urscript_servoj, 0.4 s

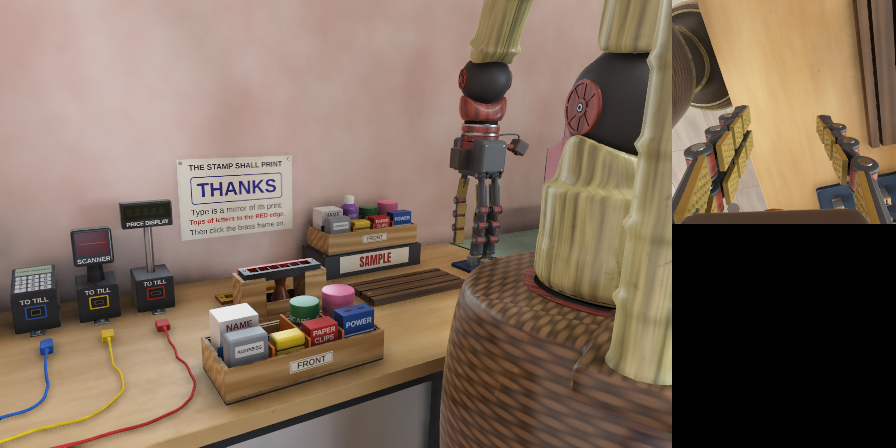R joints 41 -8 38 121 2 28 -101, 306 -231 960, 2 0 -100, 86 -52 2, 64. Torso joints 257. Camera -69 573 1179, 64 -74 -22, -75 -66 1
servoj([0.7091, -0.1373, 0.6709, 2.1075, 0.0296, 0.4833, -1.7644])
rq_move(132)
set_torso([0.257])

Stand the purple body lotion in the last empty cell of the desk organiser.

servoj([0.9734, -0.0544, 0.6556, 2.0071, 0.0075, 0.5111, -1.9119])
